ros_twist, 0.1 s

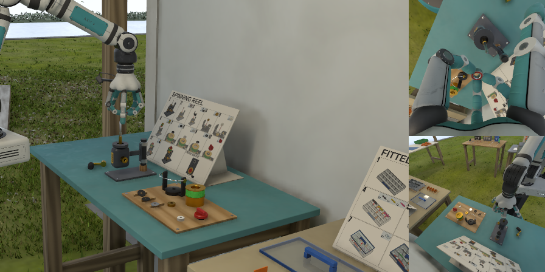R 490 -179 228, 0 -1 -100, 89 -45 0, 19, tips 0 -17 132, 102 -33 138, 10 14 132, -10 14 132, -93 -30 143. Camera -685 -1595 655, 72 64 -26, 67 -74 4

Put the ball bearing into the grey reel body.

twist: {linear: {x: 0.011, y: 0.096, z: -0.043}, angular: {x: 0.00, y: 0.00, z: 0.00}}
gripper: {position: 0.004}
thumb: {thumb_x: 0.000, thumb_y: 0.000, thumb_z: 0.000}
index: {index_x: 0.000, index_y: 0.000, index_z: 0.000}
middle: {middle_x: 0.000, middle_y: 0.000, middle_z: 0.000}
ring: {ring_x: 0.000, ring_y: 0.000, ring_z: 0.000}
little: {little_x: 0.000, little_y: 0.000, little_z: 0.000}
